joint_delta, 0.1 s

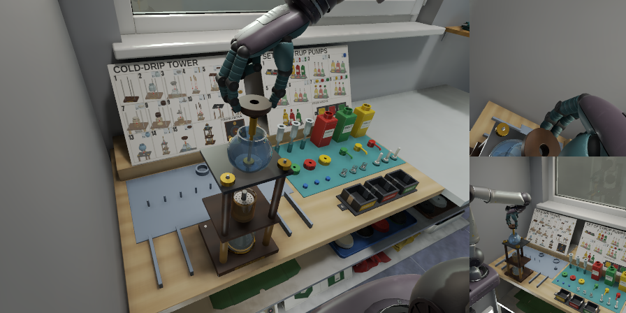R joints 26 3 13 104 39 79 -104, 409 38 1203, 1 4 -100, 16 99 4, 47, tips 15 14 124, 24 76 126, 6 76 126, -10 43 56, -22 41 51. Torso joints 748. Base. Camera 93 226 1383, 69 -36 -63, -41 -91 6

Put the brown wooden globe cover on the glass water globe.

R500499500505497492494485t501515498i499492499m500492497r500500500l500500500 B500500500
